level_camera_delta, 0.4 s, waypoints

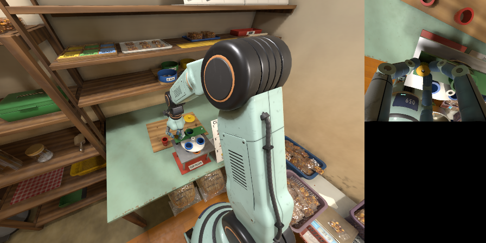R -34 544 447, -2 100 1, 96 1 27, 21, tips 0 -19 147, 10 10 145, -16 15 147. Base. Head -24 44. Camera 1576, 0 70 72, 100 0 0

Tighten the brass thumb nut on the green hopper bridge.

R500501500500500500518t500492500i512503502m491501500 B500500500 E501500
